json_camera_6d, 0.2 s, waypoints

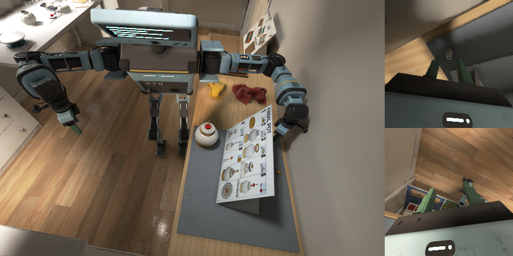R -515 -9 798, -5 59 81, -50 -71 49, 66. L 454 50 964, -5 59 80, -70 55 -45, 39. Base. Camera 853, 5 -59 -81
{"right": {"position": [-0.515, -0.009, 0.798], "rotation": [-0.865, 0.379, -0.330, -0.500, -0.712, 0.493], "gripper": 0.066}, "left": {"position": [0.454, 0.050, 0.964], "rotation": [0.709, 0.591, -0.386, -0.703, 0.549, -0.451], "gripper": 0.039}, "base": [0.000, 0.000, 0.000]}

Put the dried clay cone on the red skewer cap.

{"right": {"position": [-0.515, -0.009, 0.798], "rotation": [-0.864, 0.379, -0.330, -0.500, -0.712, 0.493], "gripper": 0.066}, "left": {"position": [0.454, 0.050, 0.965], "rotation": [0.707, 0.592, -0.387, -0.705, 0.548, -0.451], "gripper": 0.039}, "base": [0.000, 0.000, 0.000]}
